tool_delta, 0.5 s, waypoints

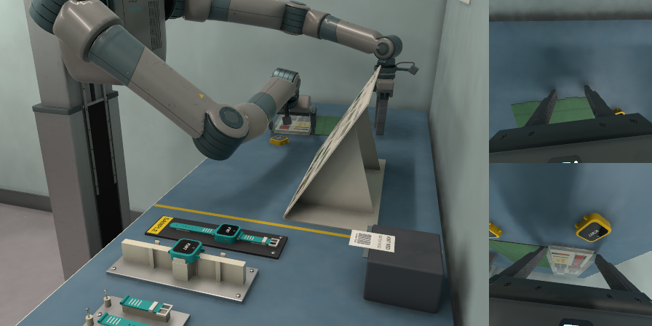R 152 442 1403, 17 71 69, -97 -1 24, 128. L 440 451 1415, 0 100 0, -19 0 -98, 70. Base. Camera 472, 0 38 93, 100 1 0

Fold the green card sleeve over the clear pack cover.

R504501504501501499479 L497500512500500500500 B500500500
